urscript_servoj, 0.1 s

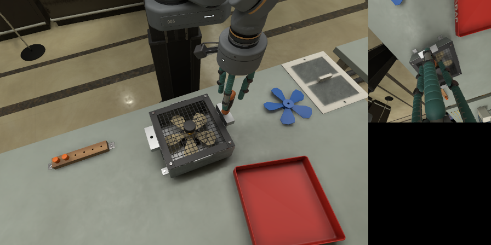R joints -39 38 16 129 -11 40 -126, 460 103 196, 1 -1 -100, 89 45 0, 54. Torso joints 870. Base. Camera 807 -63 687, -50 4 -86, 15 99 -4
servoj([-0.6883, 0.6716, 0.2870, 2.2482, -0.1900, 0.6978, -2.1966])
rq_move(147)
set_torso([0.870])
set_base([0.000, 0.000, 0.0000])

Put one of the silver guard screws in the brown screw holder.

servoj([-0.6765, 0.6531, 0.2083, 2.1697, -0.2420, 0.8848, -2.1307])
rq_move(216)
